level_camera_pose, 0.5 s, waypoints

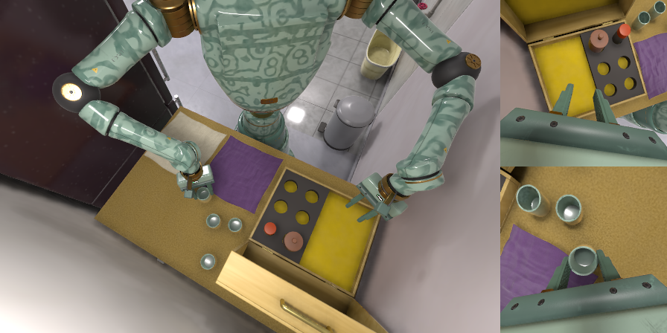R -188 810 228, 8 96 -28, -96 0 -28, 48. L 290 680 136, -34 91 -22, -54 1 84, 38. Base. Camera 880, -2 93 38, 100 2 0
R453703307508596472404500472048 L572670284466591478446501584038 B500500500

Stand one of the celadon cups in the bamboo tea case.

R481697302508596472404500471040
